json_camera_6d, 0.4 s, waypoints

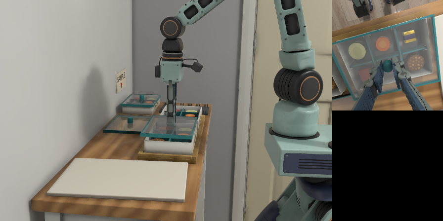R 16 23 1389, -2 97 23, -13 23 -96, 20. Base. Camera 459, 1 -97 -24
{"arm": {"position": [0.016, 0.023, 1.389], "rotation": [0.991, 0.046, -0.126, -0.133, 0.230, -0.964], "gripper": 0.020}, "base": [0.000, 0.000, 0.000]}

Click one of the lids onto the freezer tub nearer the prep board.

{"arm": {"position": [0.021, 0.024, 1.389], "rotation": [0.991, 0.040, -0.127, -0.133, 0.236, -0.962], "gripper": 0.000}, "base": [0.000, 0.000, 0.000]}
